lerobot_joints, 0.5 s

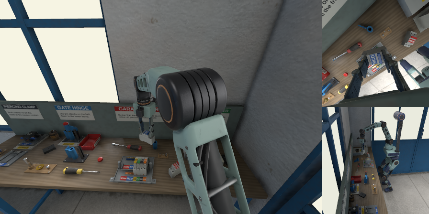R joints -30 25 -9 82 3 73 48, 519 204 1082, 2 -1 -100, -46 -89 0, 44. Torso joints 340. Base. Camera 11 134 1505, 89 -2 -46, -2 -100 0
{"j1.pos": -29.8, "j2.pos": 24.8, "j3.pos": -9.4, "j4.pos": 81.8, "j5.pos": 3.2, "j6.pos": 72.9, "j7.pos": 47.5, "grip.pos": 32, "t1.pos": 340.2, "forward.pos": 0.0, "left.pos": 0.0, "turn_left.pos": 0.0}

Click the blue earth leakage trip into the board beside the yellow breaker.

{"j1.pos": -47.0, "j2.pos": 23.9, "j3.pos": -17.7, "j4.pos": 88.1, "j5.pos": 7.1, "j6.pos": 69.2, "j7.pos": 103.7, "grip.pos": 24, "t1.pos": 339.4, "forward.pos": 0.0, "left.pos": 0.2, "turn_left.pos": 0.0}
